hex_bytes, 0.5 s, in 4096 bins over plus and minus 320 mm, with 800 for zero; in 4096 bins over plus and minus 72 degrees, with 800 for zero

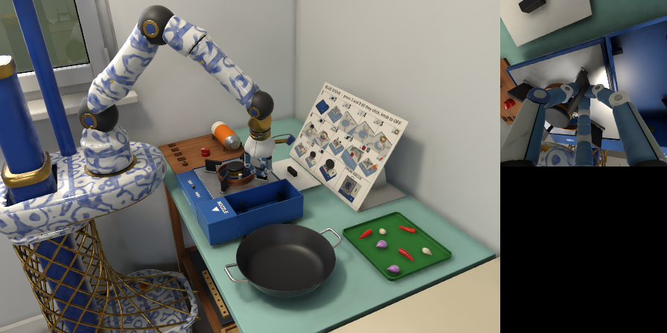R 3 629 1071, -2 96 27, -39 24 -89, 3, tips 0 -15 146, 6 4 146, -5 4 146. Base. Camera 738, -2 50 87, 100 5 0

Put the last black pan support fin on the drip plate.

7D67C98266B18B27DBFFF800800800800800800800800800800800800
